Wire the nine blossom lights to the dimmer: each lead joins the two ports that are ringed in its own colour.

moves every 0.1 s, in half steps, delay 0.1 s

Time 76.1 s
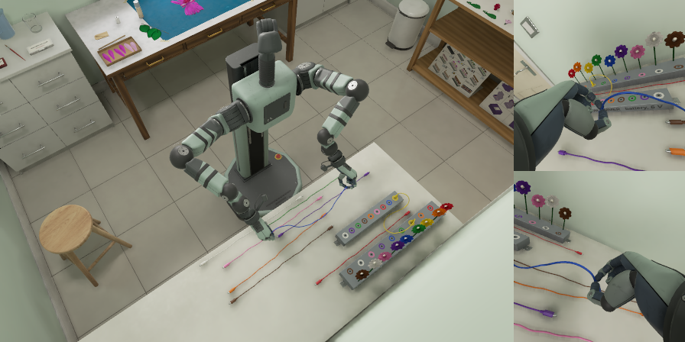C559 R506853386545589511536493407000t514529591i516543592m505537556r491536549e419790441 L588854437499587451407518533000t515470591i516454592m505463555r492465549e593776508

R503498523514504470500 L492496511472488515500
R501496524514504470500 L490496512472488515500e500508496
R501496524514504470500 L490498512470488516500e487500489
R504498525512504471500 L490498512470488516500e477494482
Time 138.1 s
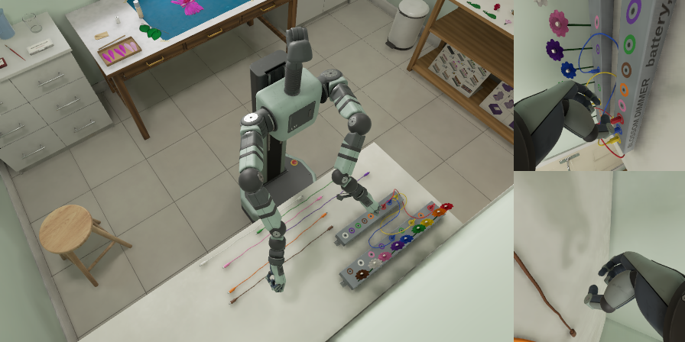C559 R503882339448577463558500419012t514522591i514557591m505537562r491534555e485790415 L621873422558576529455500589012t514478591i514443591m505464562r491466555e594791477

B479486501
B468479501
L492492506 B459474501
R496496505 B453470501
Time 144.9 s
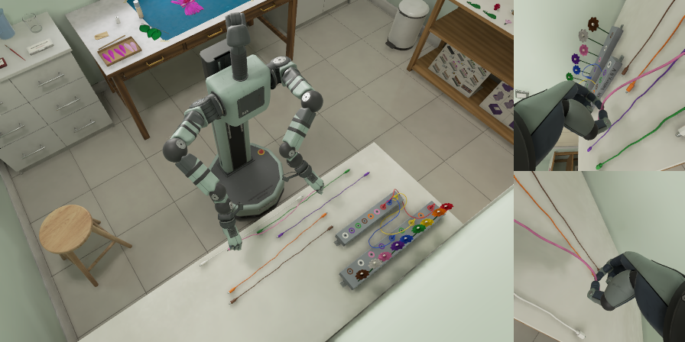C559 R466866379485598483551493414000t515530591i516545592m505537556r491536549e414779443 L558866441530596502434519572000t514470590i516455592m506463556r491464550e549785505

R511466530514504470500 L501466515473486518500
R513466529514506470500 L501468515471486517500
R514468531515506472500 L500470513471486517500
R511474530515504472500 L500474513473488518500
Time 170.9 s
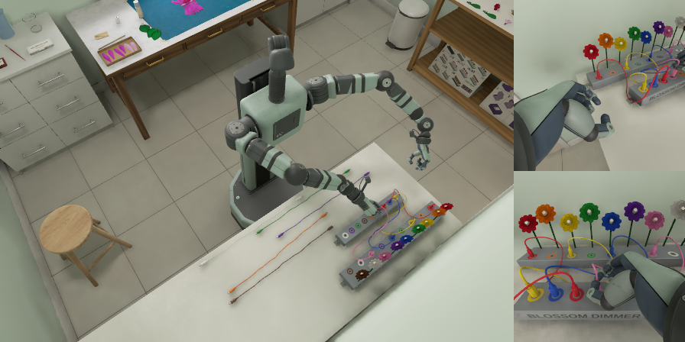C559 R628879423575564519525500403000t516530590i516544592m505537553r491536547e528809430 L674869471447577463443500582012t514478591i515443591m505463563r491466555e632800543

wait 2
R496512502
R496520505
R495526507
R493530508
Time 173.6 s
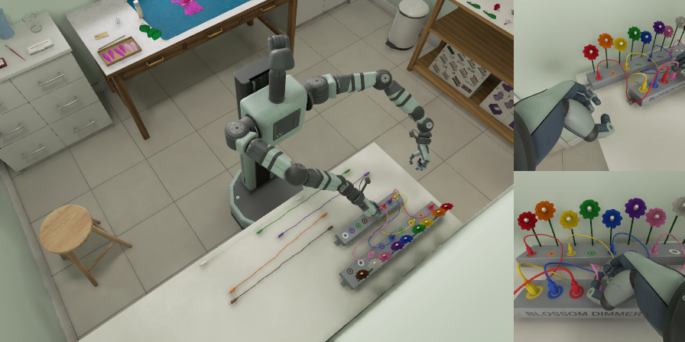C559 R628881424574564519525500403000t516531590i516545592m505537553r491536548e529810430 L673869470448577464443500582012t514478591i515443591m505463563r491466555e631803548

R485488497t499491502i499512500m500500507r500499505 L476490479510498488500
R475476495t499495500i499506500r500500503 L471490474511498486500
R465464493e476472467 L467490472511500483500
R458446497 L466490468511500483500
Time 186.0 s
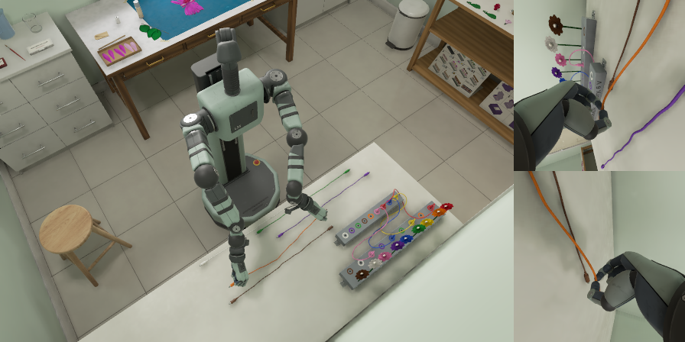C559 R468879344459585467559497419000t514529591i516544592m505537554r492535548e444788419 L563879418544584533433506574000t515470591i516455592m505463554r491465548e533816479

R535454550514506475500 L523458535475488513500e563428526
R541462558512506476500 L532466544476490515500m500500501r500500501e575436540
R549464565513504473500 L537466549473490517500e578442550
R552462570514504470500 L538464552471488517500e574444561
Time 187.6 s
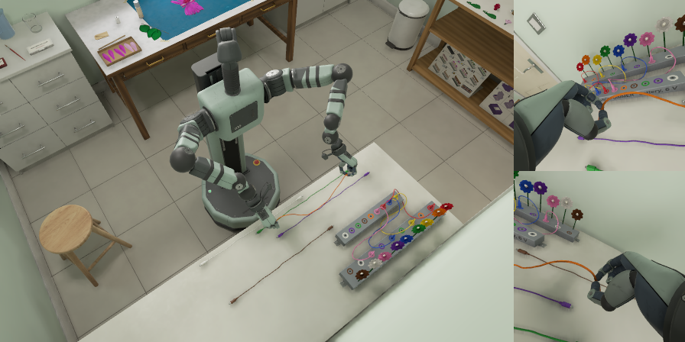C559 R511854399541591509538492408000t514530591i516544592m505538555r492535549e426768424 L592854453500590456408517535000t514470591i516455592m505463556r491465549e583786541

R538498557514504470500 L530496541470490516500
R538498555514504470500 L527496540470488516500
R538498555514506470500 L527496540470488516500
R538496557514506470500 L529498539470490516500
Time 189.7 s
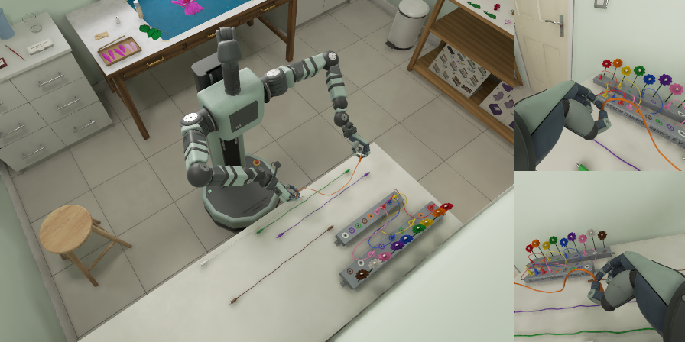C559 R535851431584549522525500403000t514530590i516544592m505538555r492535549e438786418 L609852473492549413400499509000t514470591i516455592m505463556r491465549e577808584

R496498502 L498498501 B502501500
B508507500
B519516500
B530525499
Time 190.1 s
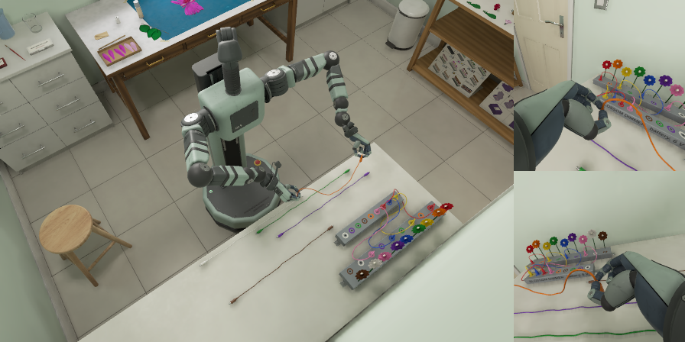C559 R537851430584549522525500403000t514530590i516544592m505538555r492535549e440786418 L611851473492549413400500509000t514470591i516455592m505463556r491465549e579808584

B538532499
B542537499
B544538499
B543537499
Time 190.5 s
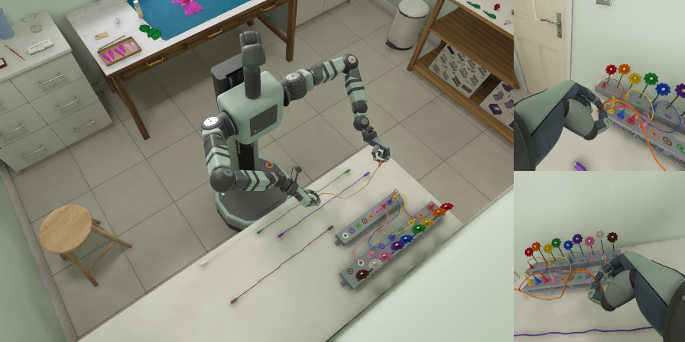C559 R560851424584550522525500403000t514530590i516544592m505538555r492535549e459786412 L634852466492549413400499509000t514470591i516455592m505463556r491465549e599808578

B539533500
B532527500
B523519499
B512510499
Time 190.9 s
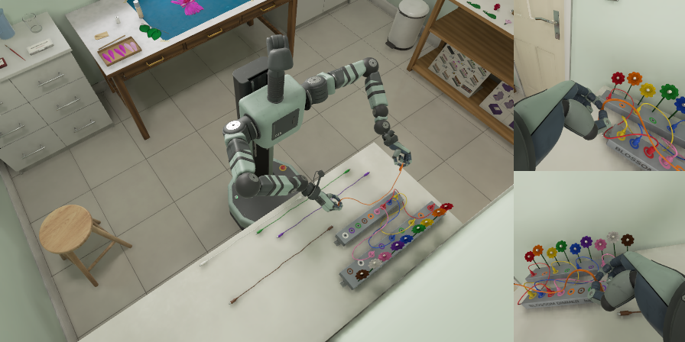C559 R581851419584550522525500403000t514530590i516544592m505538555r492535549e481786407 L655852461491549413400499509000t514470591i516455592m505463556r491465549e621808573

hold
hold
hold
hold
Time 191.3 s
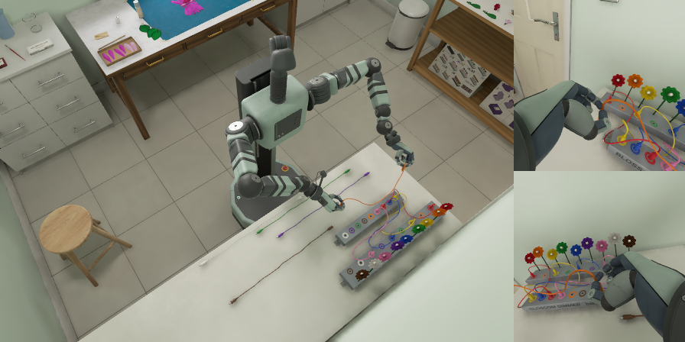C559 R581851418584549521525500403000t514530590i516544592m505538555r492535549e484785405 L655851460492549413400500509000t514470591i516455592m505463556r491465549e625808572

hold
hold
hold
hold
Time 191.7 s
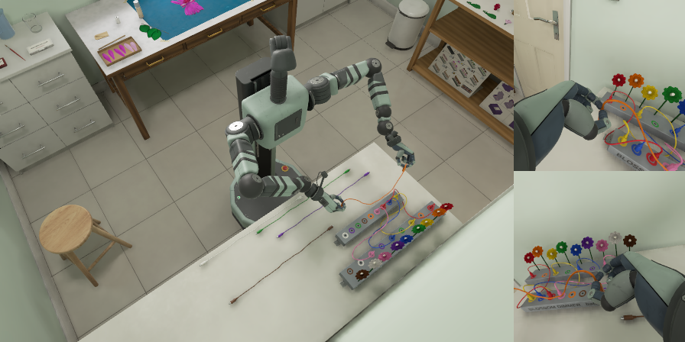C559 R582851418584550522525500403000t514530590i516544592m505538555r492535549e485786406 L656852460491549413400499509000t514470591i516455592m505463556r491465549e625808571

hold
hold
hold
hold
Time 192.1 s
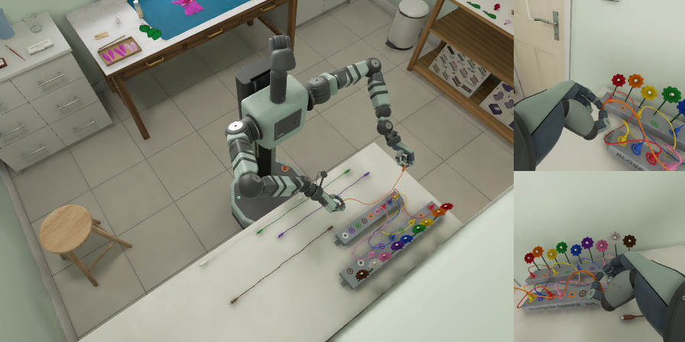C559 R582851418584549522525500403000t514530590i516544592m505538555r492535549e485786406 L656852460491549413400499509000t514470591i516455592m505463556r491465549e625808571

hold
L506502481500494500500
L515510459501488502500
L528518436500484504500
L535520421500480504500
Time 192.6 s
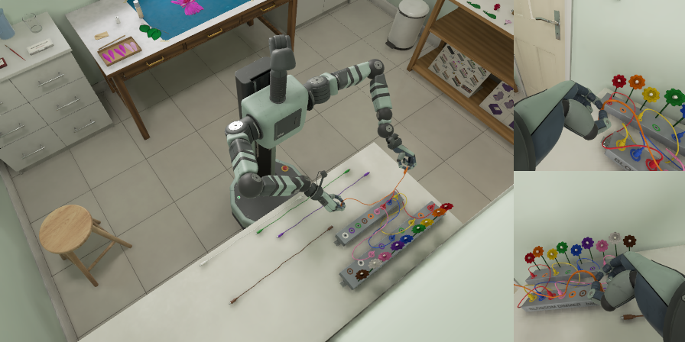C559 R582851418584549522525500403000t514530590i516544592m505538555r492535549e485786406 L658853456495549413400499505000t514470591i516455592m505463556r491465549e628805565

L538520413500476504500
L537520411500474504500t501495498
L535522412500476504500i501505497m500500499r500500499e503506370
L534524414499478503500t501494497i501506496m500500498r500499498e493522378
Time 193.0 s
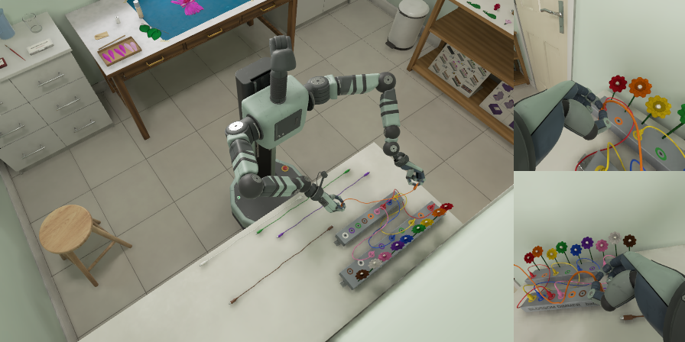C559 R582851418584550522525500403000t514530590i516544592m505538555r492535549e485786406 L667858437508549413401495488000t514470591i516455592m505463556r491465549e633801538

L530532428501482502500t501493497e484532396
L525538440501488502500i501507496e476536411
L518544457m500499499
L510542472500498500500r500500499
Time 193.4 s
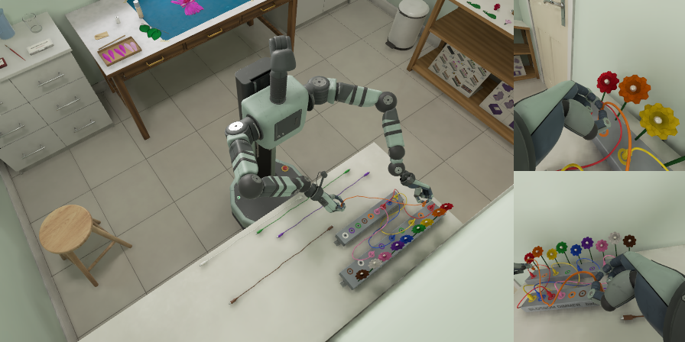C559 R582851418584549522525500403000t514530590i516544592m505538555r492535549e485785406 L675866420518550415403492475000t514469591i516455592m505463554r491464548e630806515

L504534487500498500500i500506496
L501520493t501496498i500504497
L499508498t501497499i500504498m500501501r500500501
Lm500501502r500501502
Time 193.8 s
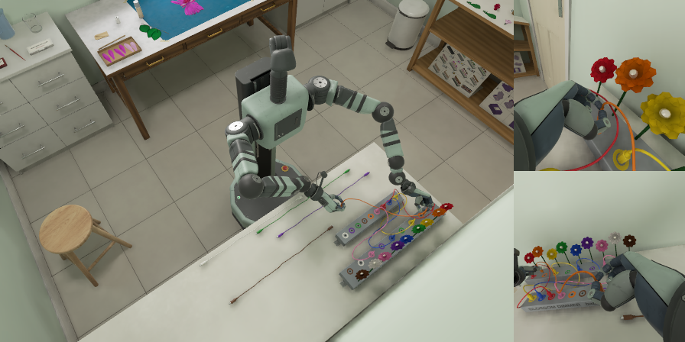C559 R582851418584549522525500403000t514530590i516544592m505538555r492535549e485785405 L677873415519549415404492474000t513469591i516454592m505462553r491464547e628812508

Lm500501502
Lm500500502r500501502
hold
hold
L499498503
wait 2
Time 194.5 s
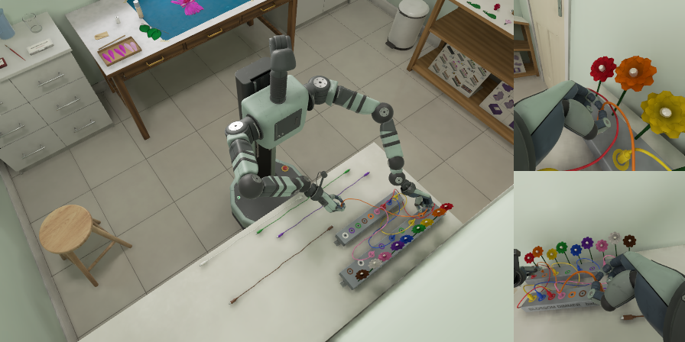C559 R582851418584549522525500403000t514530590i516544592m505538555r492535549e485785406 L677874415519549415404492474000t514470591i516455593m505463556r491465550e627812507

hold
L496500505
L493504508
L494506505
L496506502
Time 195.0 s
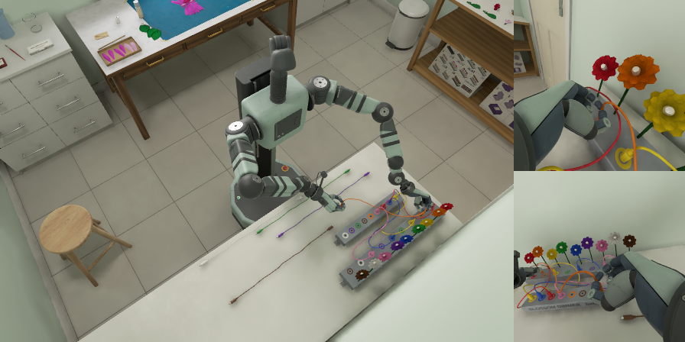C559 R582851418584549522525500403000t514530590i516544592m505538555r492535549e485785405 L676875416519549415404492474000t514470591i516455593m505463556r491465550e628812508

L497506499
L496504500
L496502502
L496500502
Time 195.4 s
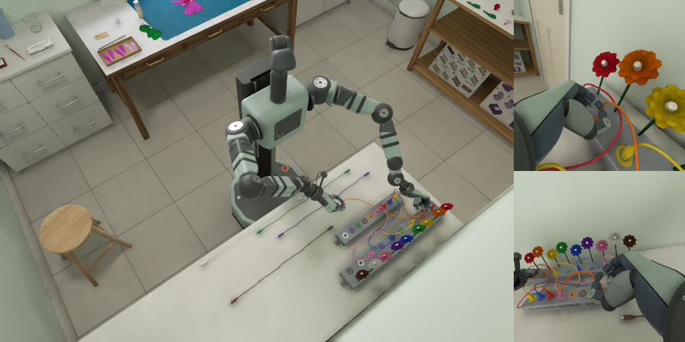C559 R582851418584549522525500403000t514530590i516544592m505538555r492535549e485785405 L676876416519549415404492474000t514470591i516455593m505463556r491465550e627813507

L496500502
L497500504
L501502502
L502502499
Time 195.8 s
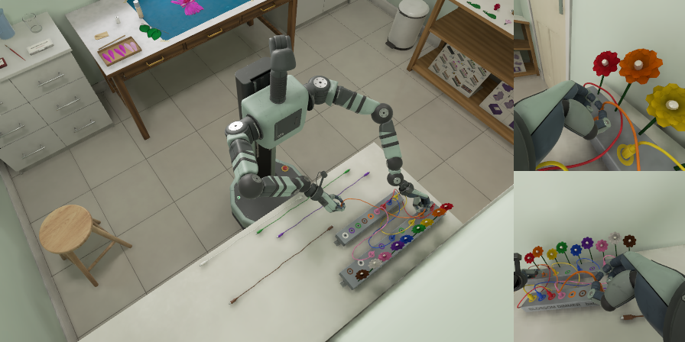C559 R582851418584549522525500403000t514530590i516544592m505538555r492535549e485785405 L676877416519549415404492474000t514470591i516455593m505463556r491465550e627814508

L498502496
L494504497t501495498i501505497
L494506501m500500499r500499499
L496506502t501494497i501506496
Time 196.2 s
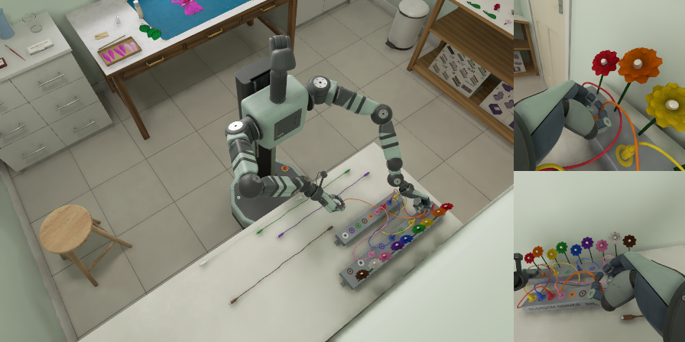C559 R582851418584549522525500403000t514530590i516544592m505538555r492535549e485785405 L676877415519549415404492474000t514470591i516455592m505463556r491465550e627814507

L496506502m500500498r500499498
Lt501493497i502507496
hold
Li501507496m500499499r500500499
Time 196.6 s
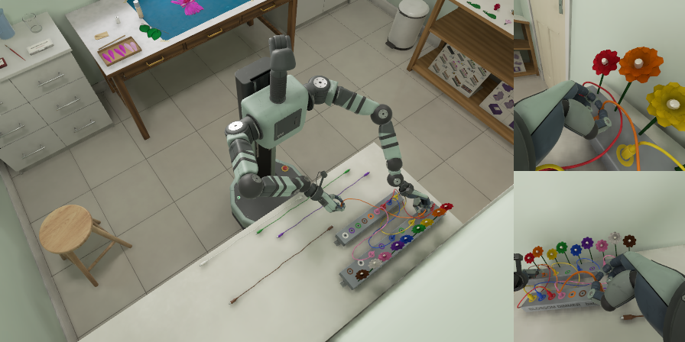C559 R582851418584549522525500403000t514530590i516544592m505538555r492535549e485786405 L676877415519549415404492474000t515469590i517455592m506463554r491464548e627814507

L496504502t500493497
hold
hold
hold
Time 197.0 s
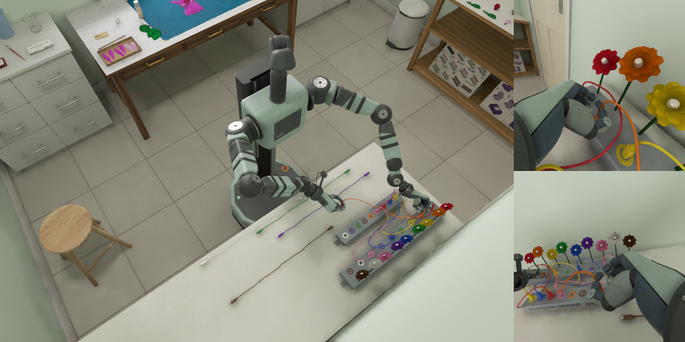C559 R582851418584549522525500403000t514530590i516544592m505538555r492535549e485786405 L676877415519549415404492474000t515469590i516455592m506462553r491464547e627814507

L497502499
hold
L497510499
L496520502
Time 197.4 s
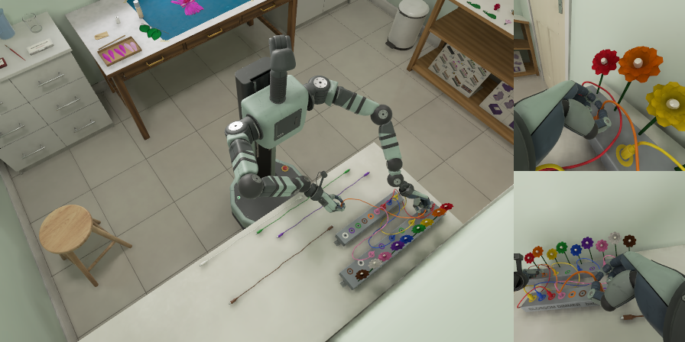C559 R582851418584549522525500403000t514530590i516544592m505538555r492535549e485786405 L676877415519549415404492474000t515469590i516455592m506462553r491464547e627814506

L494530505
L492538506
L492542506
L491548509
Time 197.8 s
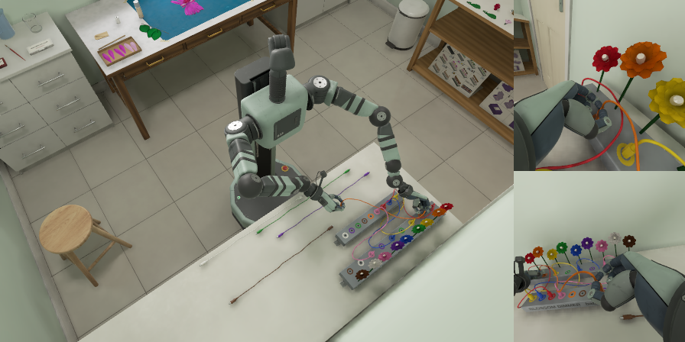C559 R581851418584549522525500403000t514530590i516544592m505538555r492535549e485785405 L676879415520547414404492474000t516469590i516455591m506462553r491464547e626816505

L489550510
L489546510
L493534508
L495520507
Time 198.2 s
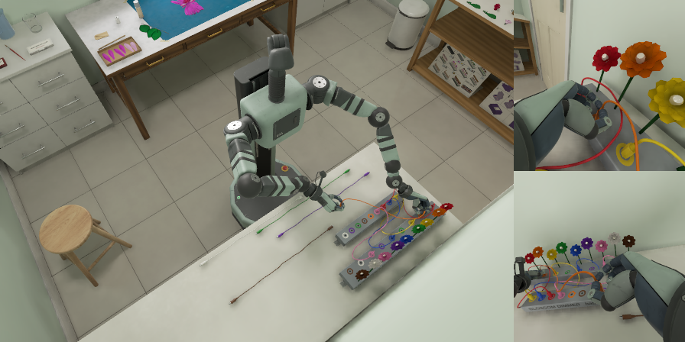C559 R581851418584549522525500403000t514530590i516544592m505538555r492535549e485786405 L676879415520547414404493474000t516469590i517455591m506462553r491464547e625817504

L496510505
L497502504
hold
L497502504
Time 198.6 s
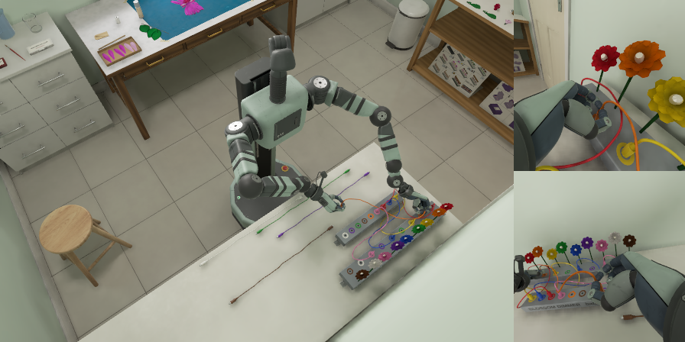C559 R582851418584549522525500403000t514530590i516544592m505538555r492535549e485786405 L676879415519549415404492474000t515469590i516455591m506462553r491464547e626816505

hold
hold
R513498502500502500500 L497500504t500494497i501505497m500501500r500500501
R530498505502504499500 Lt500500499i500498499m500501504r500501504
R548498506503504501500 L498496505t500507500i499491499m500500506r500500505
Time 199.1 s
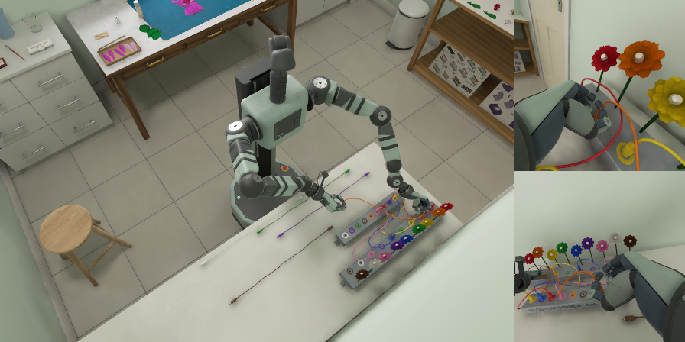C559 R584851418584549521524500403000t514530590i516544592m505538555r492535549e486785406 L676879415519550415404492474000t515469590i516455592m506462553r491464547e626815506

R559496505503506501500 L497490511t499509501i498489500m500501508r500502507
R569494507503508501500 L495482521t499508501i498491501
R574494509504508500500 L491472530t500504500
R574494509504508500500 L486454539t500501500
